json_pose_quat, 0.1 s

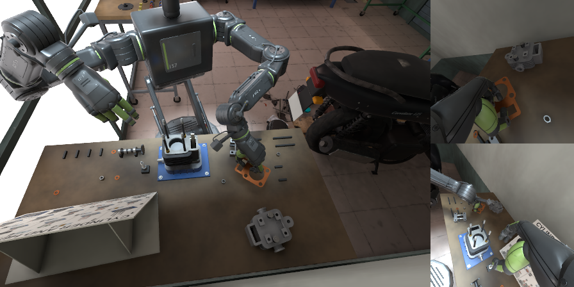R 408 -269 1098, -11 25 -96, 94 34 -2, 44, tips 15 18 124, 23 76 126, 6 78 125, -10 40 66, -22 39 60. L 603 32 866, 4 -3 -100, -85 -52 -2, 8, tips 18 -30 107, 18 -62 108, 6 -45 63, -10 -43 56, -22 -42 51. Base. Camera 829 -229 1498, -48 27 -83, 44 90 3
{"right": {"position": [0.408, -0.269, 1.098], "rotation": [0.116, -0.572, -0.809, -0.070], "gripper": 0.044, "thumb": [0.015, 0.018, 0.124], "index": [0.023, 0.076, 0.126], "middle": [0.006, 0.078, 0.125], "ring": [-0.010, 0.040, 0.066], "little": [-0.022, 0.039, 0.060]}, "left": {"position": [0.603, 0.032, 0.866], "rotation": [0.005, 0.871, -0.490, 0.024], "gripper": 0.008, "thumb": [0.018, -0.030, 0.107], "index": [0.018, -0.062, 0.108], "middle": [0.006, -0.045, 0.063], "ring": [-0.010, -0.043, 0.056], "little": [-0.022, -0.042, 0.051]}, "base": [0.000, 0.000, 0.000]}

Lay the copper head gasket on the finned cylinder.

{"right": {"position": [0.416, -0.259, 1.096], "rotation": [0.155, -0.597, -0.785, -0.061], "gripper": 0.026, "thumb": [0.015, 0.027, 0.124], "index": [0.023, 0.065, 0.126], "middle": [0.006, 0.066, 0.125], "ring": [-0.010, 0.041, 0.066], "little": [-0.021, 0.039, 0.059]}, "left": {"position": [0.597, 0.032, 0.882], "rotation": [0.012, 0.830, -0.557, 0.024], "gripper": 0.000, "thumb": [0.017, -0.033, 0.104], "index": [0.019, -0.055, 0.105], "middle": [0.007, -0.045, 0.063], "little": [-0.021, -0.041, 0.051]}}
